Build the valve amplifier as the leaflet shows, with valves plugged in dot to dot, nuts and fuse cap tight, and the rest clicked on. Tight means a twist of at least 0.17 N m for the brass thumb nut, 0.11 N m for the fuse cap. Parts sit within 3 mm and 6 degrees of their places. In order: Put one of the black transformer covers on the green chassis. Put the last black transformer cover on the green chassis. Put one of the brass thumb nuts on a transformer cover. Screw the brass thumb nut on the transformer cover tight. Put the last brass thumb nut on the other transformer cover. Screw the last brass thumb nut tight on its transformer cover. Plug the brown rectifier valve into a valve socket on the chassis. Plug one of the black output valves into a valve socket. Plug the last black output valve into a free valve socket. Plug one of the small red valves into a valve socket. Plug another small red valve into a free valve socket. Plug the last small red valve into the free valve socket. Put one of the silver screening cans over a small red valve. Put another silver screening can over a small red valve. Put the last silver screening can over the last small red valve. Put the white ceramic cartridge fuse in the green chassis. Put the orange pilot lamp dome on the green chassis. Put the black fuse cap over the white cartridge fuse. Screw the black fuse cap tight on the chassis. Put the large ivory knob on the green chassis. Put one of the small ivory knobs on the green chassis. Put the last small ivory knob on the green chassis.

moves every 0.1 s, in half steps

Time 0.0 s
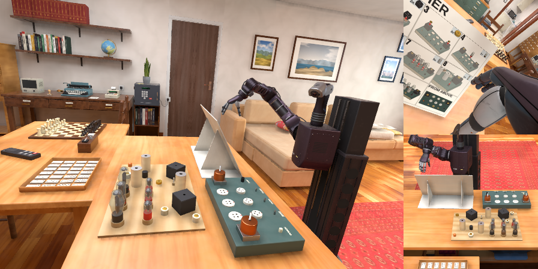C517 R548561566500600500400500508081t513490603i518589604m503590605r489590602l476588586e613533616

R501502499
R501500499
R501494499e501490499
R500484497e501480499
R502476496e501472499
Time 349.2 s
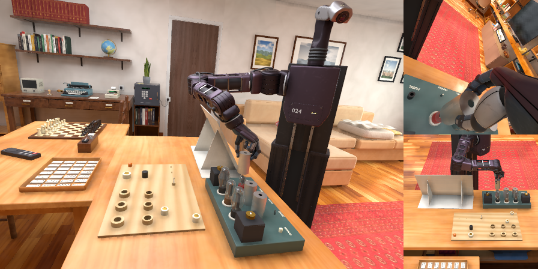C517 R545571426501600499599499483033t513514604i520560605m505559605r491536547l482535543e501517489

hold
R504502502
R504504502
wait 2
R506500500
hold
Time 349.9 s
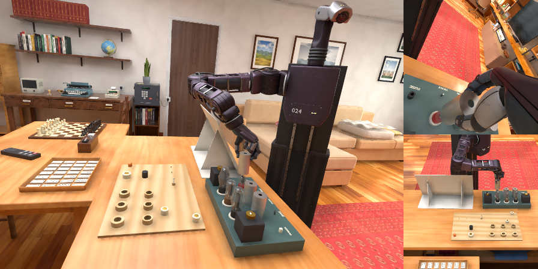C517 R545571426501600499599499483033t513514604i520560605m505559605r491536547l482535543e501517489

R506506500501498501500
R508518500504496502500
R508536500506496500500
R508552500
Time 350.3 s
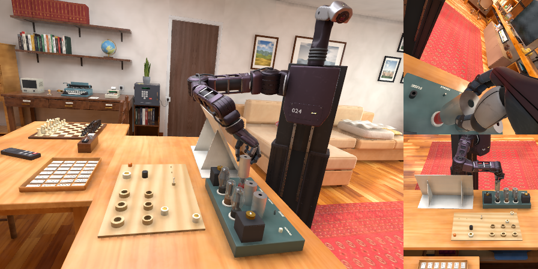C517 R546576425501600502599500485033t513514604i520560605m505559605r491536547l482535543e502519487

R504562502501500501500e502516493
R504564502
R504552502
R504534502
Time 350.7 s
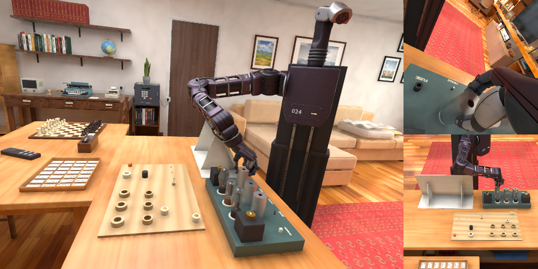C517 R546586426500600502599500485033t513514604i520560605m505559605r491536547l482535543e502523484

R504518502
R504512502
R506508500
hold
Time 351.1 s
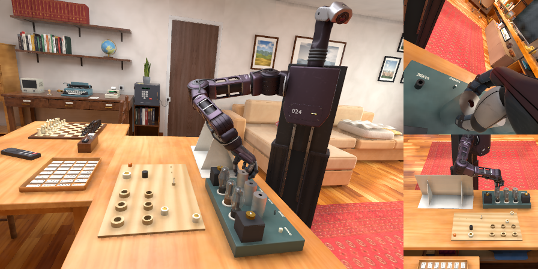C517 R546589425500600502599500485033t513514604i520560605m505559605r491536547l482535543e502524484

R504502502
hold
hold
R504504502
R504510502
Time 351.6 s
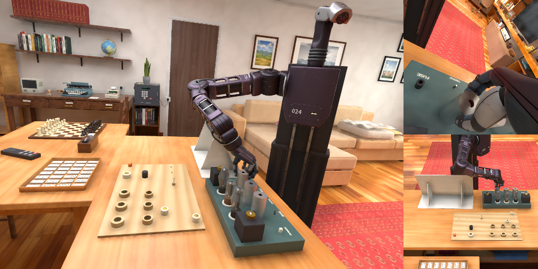C517 R546589426500600502599500485033t513514604i520560605m505559605r491536547l482535543e503524484

R506512500
R504512502
R504508502
Rt500519496m500492498
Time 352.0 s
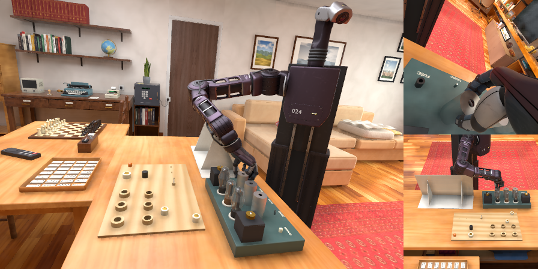C517 R546591425500600502599500485033t513514604i520560605m505559605r491536547l482535543e503525484

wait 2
R504500502
R504496502
R504496502
Rt500513498i498492498m500494498
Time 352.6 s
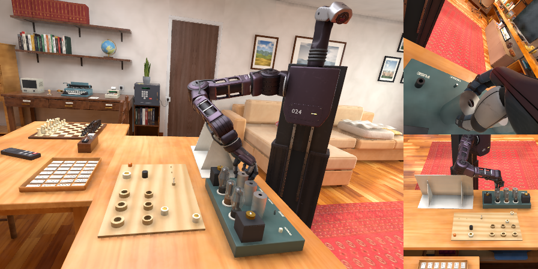C517 R546591425500600502599500485033t512514604i520560605m506559606r491536547l482535543e503525484

Rt500515497i498491498m500493498
Rt501517497i499490498m500492498
Rt501519496i499489497m500491497
Rt500510499i499495499m500495499
R504500502t500499500i499500500m499500500
Rt500498500i500502500m500502500
Rt500496500i500504500m500504500
Rt500491500i500512500m500513499r500500501l500500501
Rr500497503l500498504
Rt500496500r500498505l500499503
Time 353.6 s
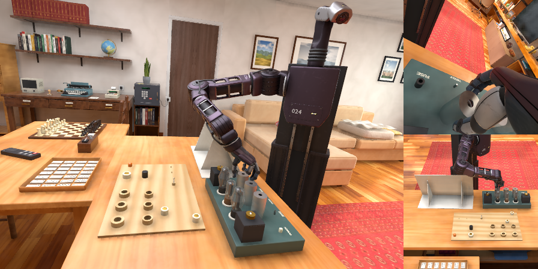C517 R546590425500600502599500485053t512505605i520571606m505571606r491535548l482534544e503525484

Rr500499503
Rt500501500r500500502l500500501
Rr500500502l500500501
R504494502l500500501
R504484502r500500502l501500501
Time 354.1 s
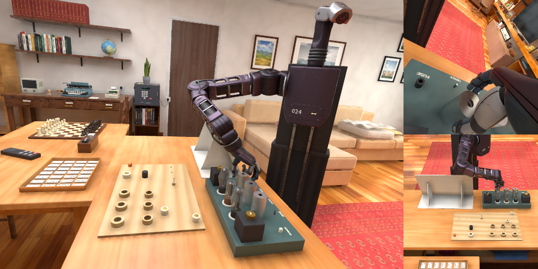C517 R546590425500600502599500485056t512505605i520573606m505574605r491533553l481534547e503524484

R504468502r500500502l501500501
R504456502l500500501
R504450502r500500502l500500501
R504454502l500500501
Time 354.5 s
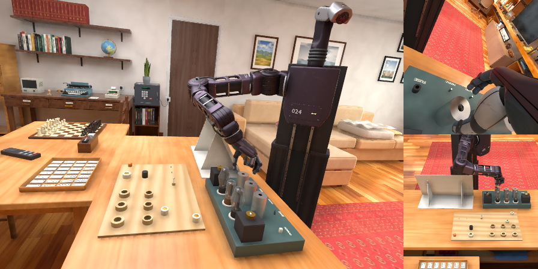C517 R546582425500600502599500485056t512505605i520573606m505574605r491533555l482533548e502521485

R504470502l500500501
R504488502
hold
Rl501500501
hold
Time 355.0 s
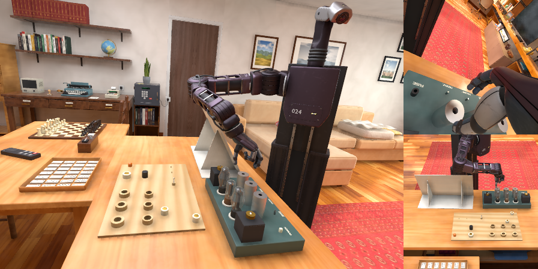C517 R546578426500600502599500485056t512505605i520573606m505574605r491533556l482533550e502520486

Ri500501500m500499500
Rt500496500i498505500m499489497
Rt500491500i496510500m499471483
Rt500487499i494513499m500468468
Rt500488498i495510498m500478466l500499500
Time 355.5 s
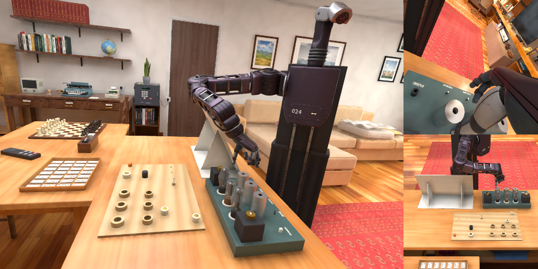C517 R546578426500600502599500485056t512496605i516584605m504545587r491533556l482533550e502520486

hold
hold
Rm500499495
hold
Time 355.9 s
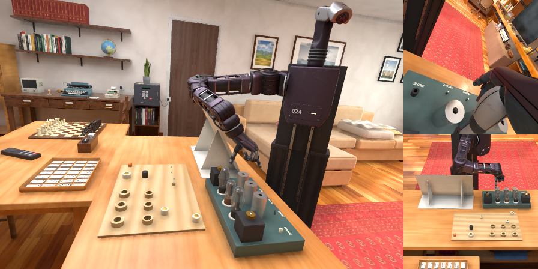C517 R546578426500600502599500485061t512489603i513589604m505537565r492533556l482533550e502520486

Re499488499
Re497476494
R506500500e497466489
Re497462489
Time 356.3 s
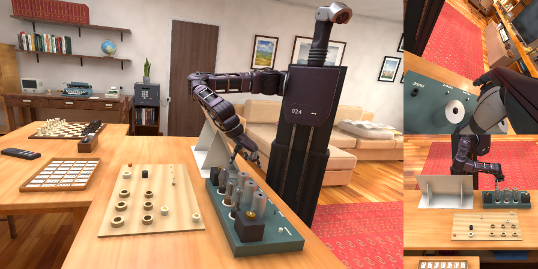C517 R546578426500600502599500485061t512489603i513589604m505536563r492533556l482533550e501516484

Re499462487
Re499466490
hold
hold
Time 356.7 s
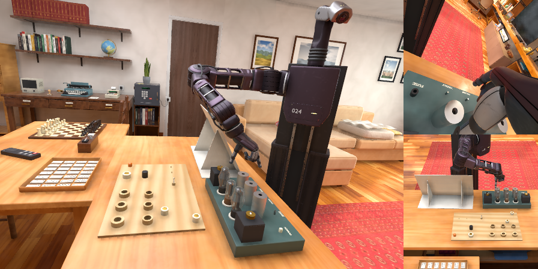C517 R546578425500600502599500485061t512489603i513589604m505536563r492533556l482533550e501509482

hold
R481504512t501515502i500491502
R457508524499500501500t501518502i500488502
R431510538493500501500t500515501i500487501
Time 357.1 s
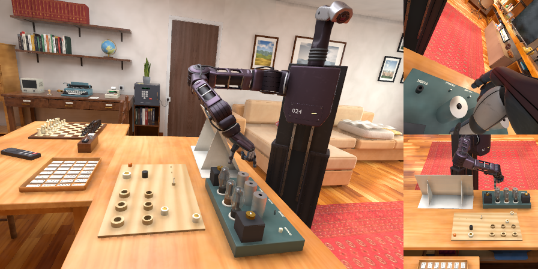C517 R542579427500600501599500485045t513501605i513581606m505536563r492533556l482533550e501509486

R415512544490500501500t500511500i500489500
R405514545489500503500t500513500i500490500
R403514542489500503500t500514500i500490500
R398514538487500504500i500490500
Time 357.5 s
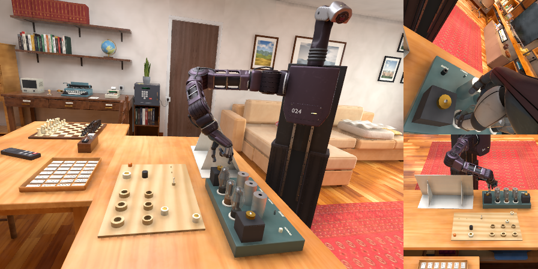C517 R523581435500600494599499485023t513516605i513567606m505536563r492533556l482533550e501512501

R397514534487500504500t500508500i500488500
R396514530487500504500t500503500i500493500
R397516525487500504500t500503500i500493500
R399520521489500505500t500505498i500493498m500500499r500500499e491494462
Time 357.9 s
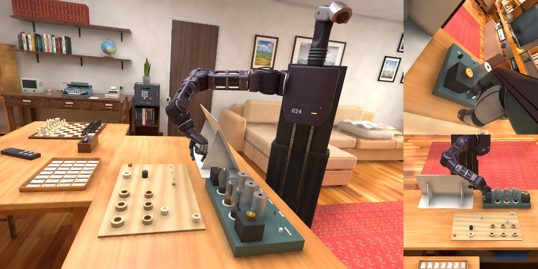C517 R501584441498599484599499485011t513523605i513557606m505536563r492533556l482533550e502513506

R403526517490500504500t500501499i500497499
R419538510489500505500t499500500
R449554510490500504500t500499501
R474556505493500504500
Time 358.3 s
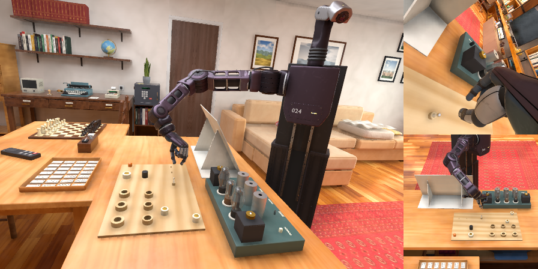C517 R484591443497597476599499485007t513525604i513553605m505536562r492533555l482533550e501515499

R493546504
R503532503499498501500
R506522503
R506512503
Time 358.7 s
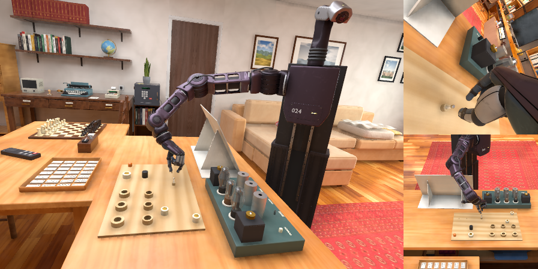C517 R482599443497597474599500486007t513525605i513553605m505536562r492533555l482533550e502519495

hold
hold
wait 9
R506498503
hold
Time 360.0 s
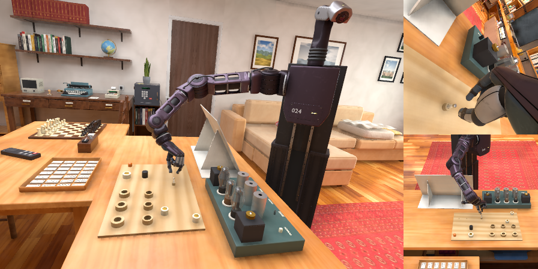C517 R482600444497597474599500486007t513525605i513553605m505536562r492533555l482533550e502519495

hold
hold
R508514503501502501500
R507528504
R507532504499502501500e505542470
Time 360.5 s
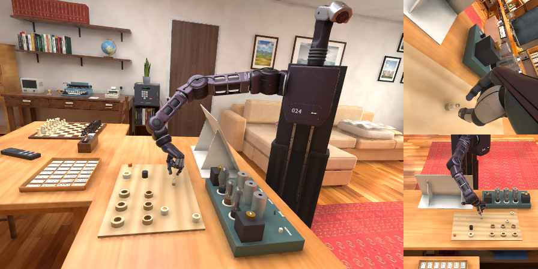C517 R482603444496597475599500485007t513525605i513553605m505536562r492533555l482533550e502521494

R508526503t500506500i500497501e506542475
R508520503e506536472
R508514503t499506500i500495500e507530469
Rt500506500i501493500e505526473
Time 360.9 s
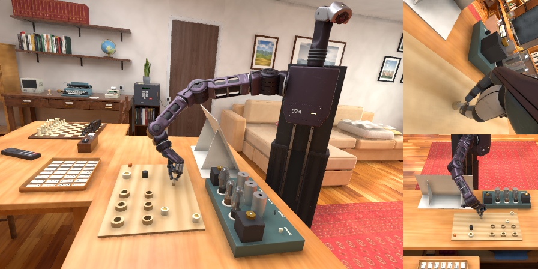C517 R482607444496596474599500485001t513530605i513551606m505536562r492533555l482533550e502525493

Rt500506500i501494500
Rt500502499
Rt500504498i500495498
Rm500500498r500501498l500501499
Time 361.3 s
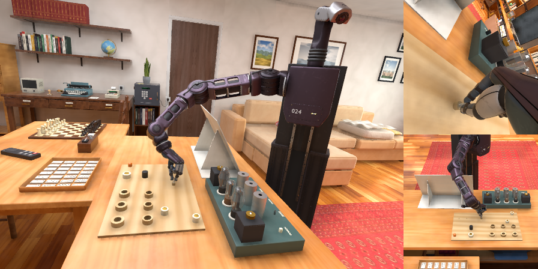C517 R482608444496596474599500485000t512532605i514547606m505536562r492533555l482533550e503526493

Rl500501498
Rt501504499
hold
hold
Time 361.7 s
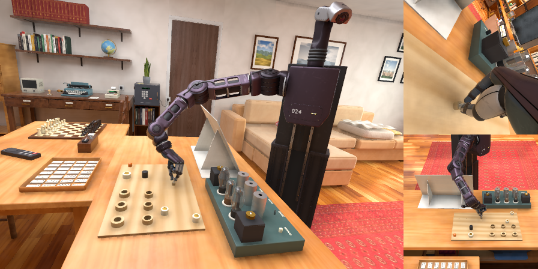C517 R482608444496596474599500485000t512532605i513547606m505536560r492534553l482534548e503526493

hold
hold
R506490503
R506482503
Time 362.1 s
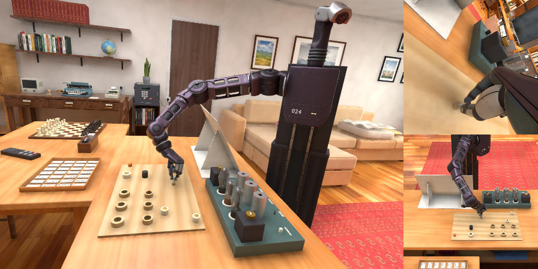C517 R482607444496596474599500485000t513532605i513547606m505536560r492534553l482534548e503525493

R506470503
R508462503
R511450503501498501500
R517442503501494501500
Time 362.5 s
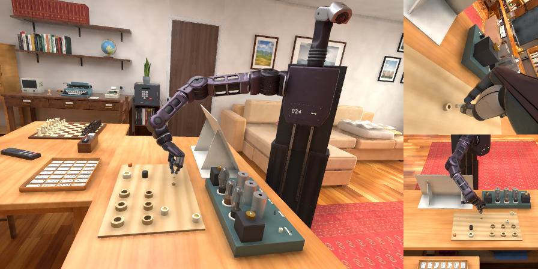C517 R482600444495596474599501485000t513532605i513547606m505536560r492534553l482534548e502521497

R535432502501482499500
R558432503501470499500
R578442504500464500500
R593456506500462500500
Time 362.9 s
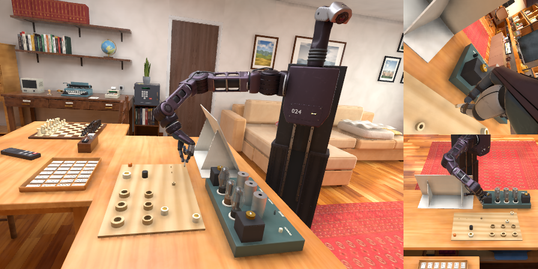C517 R494586444500596473600501505000t513532605i513547606m505536560r492534553l482534548e502516504

R602468506500460500500e497488497
R606474504501460499500
R603476504501460499500
R606476504500460497500
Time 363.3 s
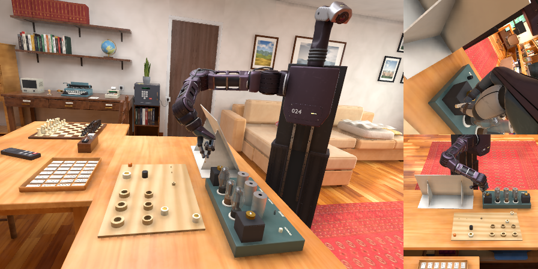C517 R514581445507597475595502533000t513532605i513547606m505536560r492534553l482534548e503513507

R606474504500460497500
R603474504501462499500
R605474503500460500500
R605480503499460499500
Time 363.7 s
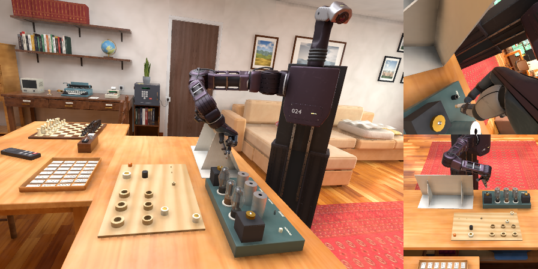C517 R534575446514596477582502557000t513532605i513547606m505536560r492534553l482534548e502513503

R602496503500460497500e493502443
R593518503501462499500e495508433
R568548502501464499500e498516433
R538566503501468499500e502520441
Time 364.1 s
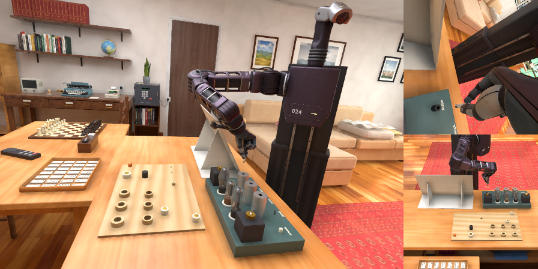C517 R550580446520596482565501576000t513532605i513547606m505536560r492534553l482534548e501514490

R516564502500476500500e503512456
R506550500499482501500e502510473
R504536502e503510483
R504526502500496500500
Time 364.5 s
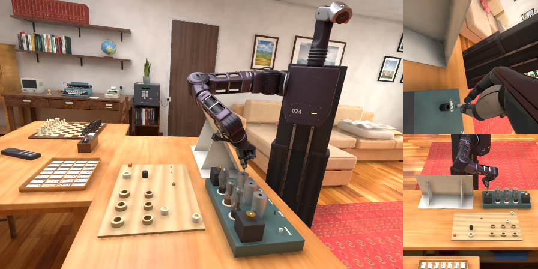C517 R551590446522596485556501583000t513532605i513547606m505536560r492534553l482534548e502517482

hold
hold
hold
R506508500500500514500
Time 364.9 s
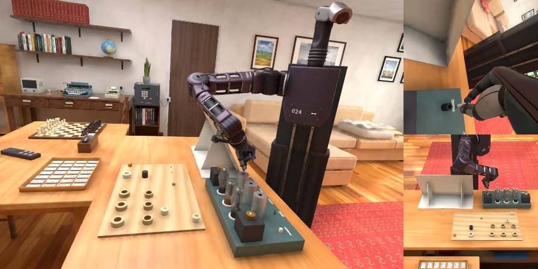C517 R550591446521596485556501583000t513532605i513547606m505536560r492534553l482534548e502517482

R507514502501500527500
R511516500500500533500
R513514502498500530500
R510512502498500518500
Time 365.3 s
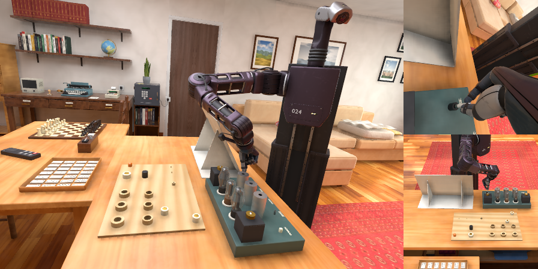C517 R551594446501599484555513583000t513532605i513547606m505536560r492534553l482534548e503518476

R507508502
R504506502
R506504503
R507504502
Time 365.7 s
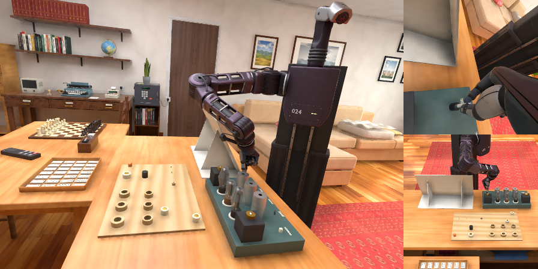C517 R551595446500599484555513583000t513532605i513547606m505536560r492534553l482534548e503518475

R510504502
hold
R507502502
R501504501502500490500
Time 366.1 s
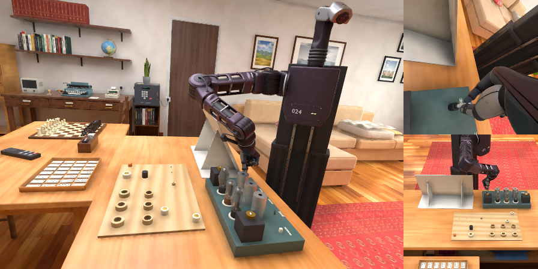C517 R552595446500599484555513583000t513532605i513547606m505536560r492534553l482534548e503518474

R497506500503500477500
R492508500504500472500
R489512500504500472500
R494510500502500482500
